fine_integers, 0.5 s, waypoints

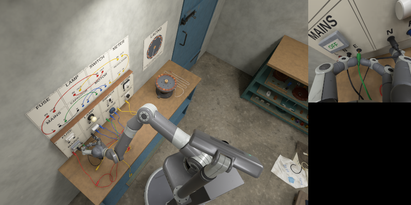R 498 606 937, 65 66 -38, 43 -73 -53, 4, tips 0 -17 160, 30 93 177, 0 11 162, -30 93 177. Base. Camera -119 443 2381, 47 -26 -85, -38 -92 7
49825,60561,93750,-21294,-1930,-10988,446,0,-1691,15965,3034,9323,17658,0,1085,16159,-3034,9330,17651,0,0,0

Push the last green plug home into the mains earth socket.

50147,60698,94102,-19694,-702,-13568,0,0,-438,15211,3034,9393,17650,0,-714,15053,-3034,9385,17647,5,1,-2
